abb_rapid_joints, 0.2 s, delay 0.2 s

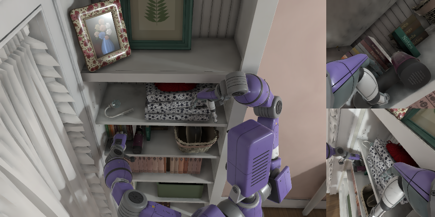R joints 161 21 -82 74 -69 113 -122, 285 -56 1587, 0 0 -100, 100 0 0, 96, tips 15 -12 123, 23 106 124, 6 106 125, -10 40 66. L joints -59 144 52 71 -10 18 117, 650 133 1224, 40 -27 -88, -62 63 -47, 52, tips 14 -14 124, 21 -81 125, 4 -81 125, -12 -82 122. Torso joints 541. Camera -147 557 2285, 55 -50 -68, -68 -73 -1
T_ROB_R: MoveAbsJ [161.4,21.3,-82.5,73.6,-68.6,113.1,-121.5], vmax, fine, tool0;
T_ROB_R: g_MoveTo 96.0;
T_ROB_R: Set_thumb [15.0,-12.3,123.0];
T_ROB_R: Set_index [23.2,105.5,124.3];
T_ROB_R: Set_middle [6.1,106.3,125.3];
T_ROB_R: Set_ring [-10.1,40.4,66.2];
T_ROB_L: MoveAbsJ [-59.0,144.0,51.5,71.1,-10.2,17.9,116.7], vmax, fine, tool0;
T_ROB_L: g_MoveTo 52.1;
T_ROB_L: Set_thumb [14.0,-13.5,123.8];
T_ROB_L: Set_index [21.0,-80.7,125.1];
T_ROB_L: Set_middle [4.1,-80.6,124.8];
T_ROB_L: Set_ring [-12.4,-81.5,121.6];
Set_torso [541.4];

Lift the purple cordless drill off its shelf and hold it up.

T_ROB_R: MoveAbsJ [161.5,21.3,-82.4,73.6,-68.6,113.2,-121.5], vmax, fine, tool0;
T_ROB_R: Set_thumb [14.9,-12.0,123.1];
T_ROB_R: Set_index [22.6,105.6,124.3];
T_ROB_R: Set_middle [5.4,106.3,125.3];
T_ROB_R: Set_ring [-10.1,40.2,66.3];
T_ROB_L: MoveAbsJ [-59.2,144.0,51.7,71.1,-10.2,17.8,116.5], vmax, fine, tool0;
T_ROB_L: g_MoveTo 40.2;
T_ROB_L: Set_thumb [15.4,-19.9,123.8];
T_ROB_L: Set_index [20.9,-73.2,125.1];
T_ROB_L: Set_middle [4.1,-74.7,124.8];
T_ROB_L: Set_ring [-12.4,-80.8,121.7];
